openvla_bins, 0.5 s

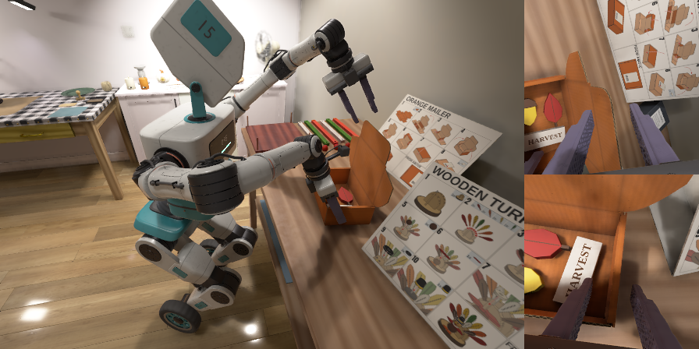R 237 117 783, 47 73 50, 3 56 -83, 53. L 321 -191 789, 55 68 48, 83 -48 -28, 50. Base. Camera 585, 0 -83 -56

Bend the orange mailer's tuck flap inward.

128 128 128 128 128 128 1 140 147 140 128 128 128 100 128 128 128
